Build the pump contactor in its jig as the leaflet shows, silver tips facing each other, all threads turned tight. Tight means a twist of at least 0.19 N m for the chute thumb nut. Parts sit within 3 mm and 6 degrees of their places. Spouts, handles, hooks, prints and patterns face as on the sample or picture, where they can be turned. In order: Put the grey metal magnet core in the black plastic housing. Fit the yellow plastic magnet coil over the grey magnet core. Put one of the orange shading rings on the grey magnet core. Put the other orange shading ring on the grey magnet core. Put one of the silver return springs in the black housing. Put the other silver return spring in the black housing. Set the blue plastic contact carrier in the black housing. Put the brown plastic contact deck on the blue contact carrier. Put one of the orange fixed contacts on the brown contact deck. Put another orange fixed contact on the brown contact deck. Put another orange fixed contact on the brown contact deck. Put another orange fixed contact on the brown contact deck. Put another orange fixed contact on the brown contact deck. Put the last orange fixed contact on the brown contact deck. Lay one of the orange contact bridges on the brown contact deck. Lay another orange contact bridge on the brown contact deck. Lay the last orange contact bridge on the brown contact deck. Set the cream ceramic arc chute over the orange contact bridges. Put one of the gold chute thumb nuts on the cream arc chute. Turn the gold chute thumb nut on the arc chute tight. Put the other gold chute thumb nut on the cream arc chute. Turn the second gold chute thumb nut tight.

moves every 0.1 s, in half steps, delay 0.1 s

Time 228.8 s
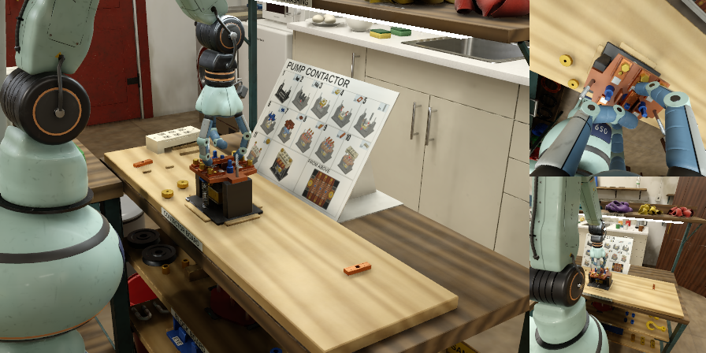C522 R474614558496600500552502415047t500519615i532518647m467518647e434484524

Rt500500499i505501501m496501501
Ri504501501m497500501
Ri504500501m497499501
Rt500500499i503500501
Rt500500499i502499501m497499501
hold
Ri502500501
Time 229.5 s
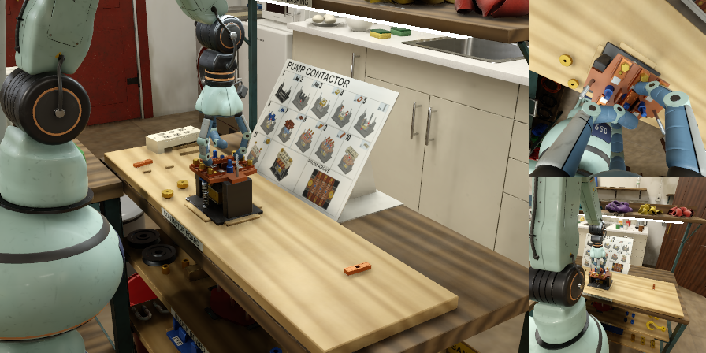C522 R475614558496600500552502415046t500519614i532517648m467517648e434484524

Rt500500501i502501501
R500500500i503502501m498501500
R498490499t500500502i503503501m498501499
R500476500i504504500m498502499
R505452496i501502500m499501499
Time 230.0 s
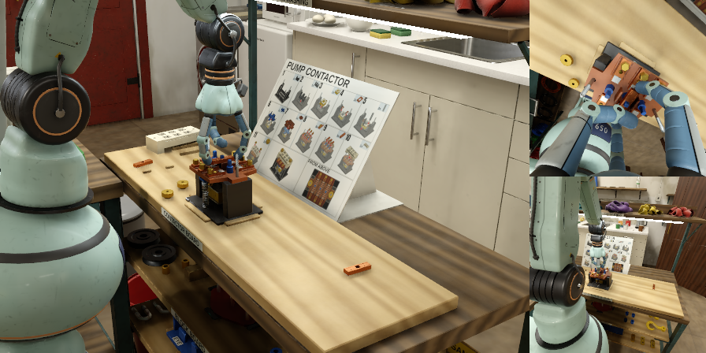C522 R474612558496600500552502415049t500519616i534519649m466518648e433484523

R512436489t500500499i500500499
R533448464500502500500m501501499
R556472439i500500499
R571504427499502497500t500500499i499500499
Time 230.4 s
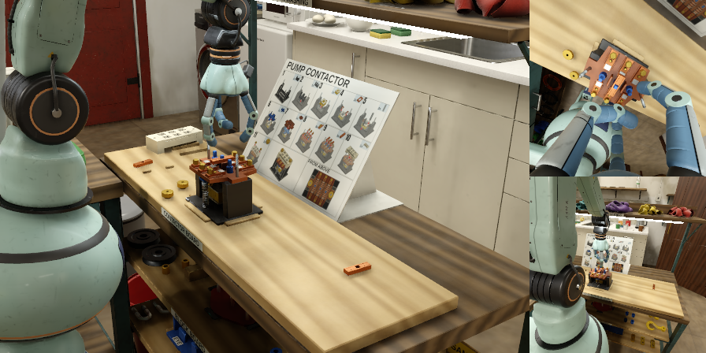C522 R480601553496600500552502414049t500519615i535519648m466519647e428482518

R572530425t500500499
R572542422498502499500
R572544422498502499500
R573546423499502497500
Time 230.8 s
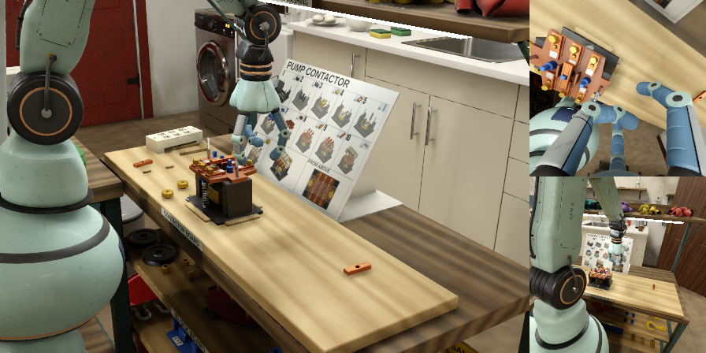C522 R495607536496600500550502414049t500520614i534519647m466519646e436484518

R570544424t500500501
R572544422498502496500
R573546423t500500502
R573546423t500500501
